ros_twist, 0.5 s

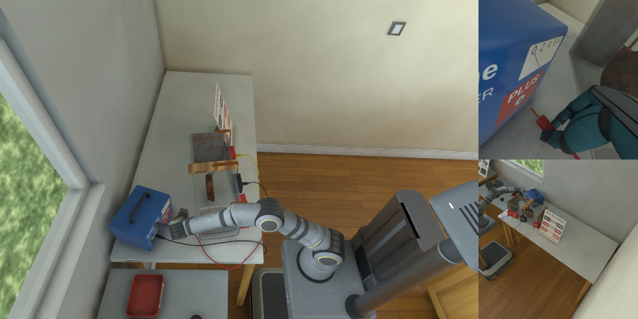R 607 -166 853, 27 -7 -96, -27 -96 0, 0, tips 17 33 104, 13 53 106, 5 38 53. Base. Camera 432 383 1906, -6 -65 -76, -100 2 7

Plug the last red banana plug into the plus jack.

twist: {linear: {x: -0.010, y: 0.004, z: -0.031}, angular: {x: -0.06, y: -0.14, z: -0.18}}
gripper: {position: 0.000}
thumb: {thumb_x: -0.002, thumb_y: -0.017, thumb_z: 0.008}
index: {index_x: -0.004, index_y: 0.015, index_z: 0.006}
middle: {middle_x: 0.000, middle_y: 0.000, middle_z: 0.000}
cmd_vel: {linear: {x: 0.000, y: 0.000}, angular: {z: 0.000}}
